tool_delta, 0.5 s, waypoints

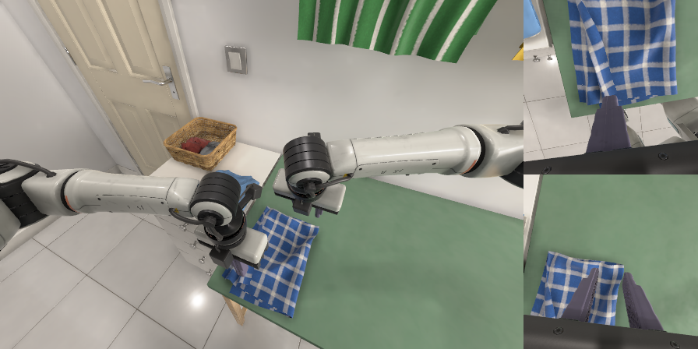R 124 418 291, 24 91 33, 90 -7 -44, 38. L -45 477 162, 7 100 -3, 91 -8 -40, 0. Base. Head 0 45. Camera 1343, 0 71 71, 100 0 0

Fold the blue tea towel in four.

R483518589513465499514 L504612538514500501552 B500500500
